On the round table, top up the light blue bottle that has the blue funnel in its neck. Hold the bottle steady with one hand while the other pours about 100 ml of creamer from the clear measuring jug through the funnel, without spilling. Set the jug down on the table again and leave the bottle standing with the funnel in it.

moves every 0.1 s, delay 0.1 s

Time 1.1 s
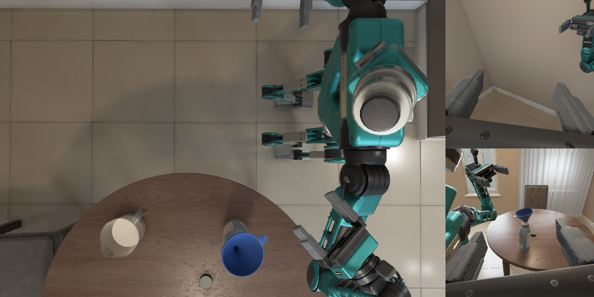C588 R529690322492507401402481506094e530758391 L543684227434507575571539558094e568751170

hold
L496505490500501499500
L491513476500502498500
L486518465500502497500
L484521460500502496500
L484523459499502496500e502515508
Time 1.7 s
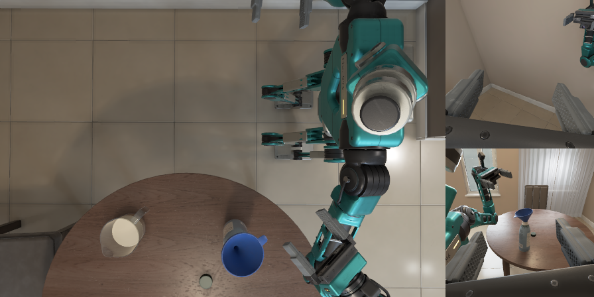C588 R529690322492507401402481506094e530758391 L538691213437510577575536556094e566759175

L484524458499502495500e515512503
L484526459499503495500e527508499
L484527460499503495500e532504496
L484529462499502495500e533499495
L485531463500502495500e532494494
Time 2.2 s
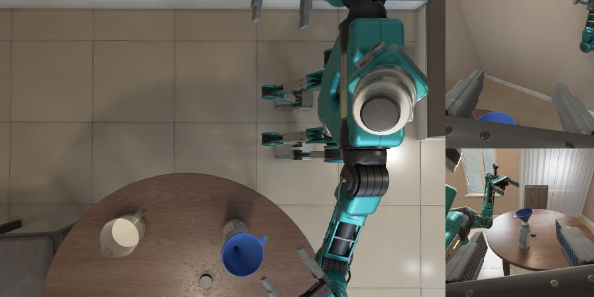C588 R529690322492507401402481506094e530758391 L530704193443515581581530551094e575763175

L485533465500503495500e529489493
L486535467499503495500e523486493
L486538470499503494500e518484493
L487540473499503494500e513484493
L488543476499504494500e509483493
